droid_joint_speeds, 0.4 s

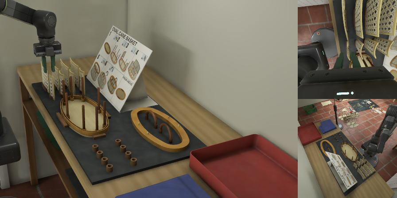R joints -34 11 106 0 63 -55, 375 131 153, 0 0 -100, 100 -3 0, 24. Torso joints 372. Base. Camera -58 -1510 824, 45 78 -44, 87 -49 4

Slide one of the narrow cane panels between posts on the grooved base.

[0.01, 0.12, 0.11, 0.00, -0.23, -0.01, 0.78, 0.000, 0.000, 0.000, 0.000]
